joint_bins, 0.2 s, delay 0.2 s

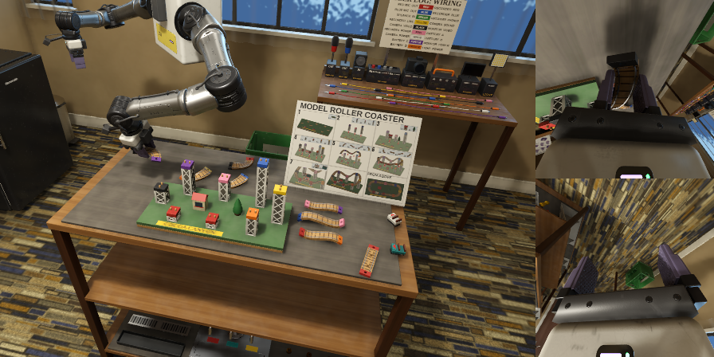R joints 35 66 -39 127 73 -100 50, 385 -339 208, 0 0 -100, 0 -100 0, 94. L joints 46 75 -69 116 90 -85 -18, 331 381 123, -34 -15 -93, -76 -54 37, 31. Torso joints 420. Base. Camera 604 1459 782, -48 -66 -58, -83 55 6

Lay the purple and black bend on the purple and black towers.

128 128 128 128 128 128 128 255 129 135 130 110 142 114 164 1 128 128 128 128
